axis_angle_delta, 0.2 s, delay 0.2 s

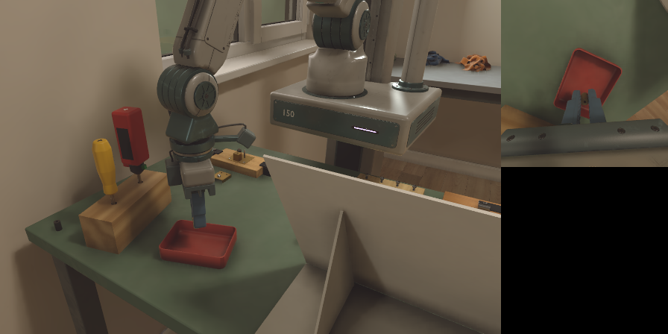R 561 -4 69, 0 0 -100, 60 80 0, 11. Base. Camera 919 386 426, -71 -55 -45, -61 79 -1

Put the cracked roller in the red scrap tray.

position: -0.1 0.1 -2.5; rotation: 0.36 0.17 0.92 0.1; gripper: 0.7
